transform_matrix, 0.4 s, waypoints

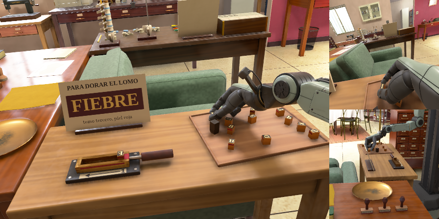R 619 189 808, 30 66 -69, 91 -42 -1, 5, tips 20 37 149, 21 71 150, 8 52 87, -13 48 77. Camera -24 452 1213, 86 -15 -49, -21 -98 -7
matrix: 0.299 0.906 0.300 0.619 0.625 -0.423 0.656 0.189 0.721 -0.008 -0.693 0.808; gripper: 0.005; thumb: 0.020 0.037 0.149; index: 0.021 0.071 0.150; middle: 0.008 0.052 0.087; ring: -0.013 0.048 0.077

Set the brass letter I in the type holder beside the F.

matrix: 0.298 0.906 0.300 0.619 0.625 -0.423 0.656 0.189 0.721 -0.008 -0.693 0.814; gripper: 0.000; thumb: 0.021 0.046 0.146; index: 0.023 0.062 0.147; middle: 0.008 0.052 0.080; ring: -0.013 0.049 0.072
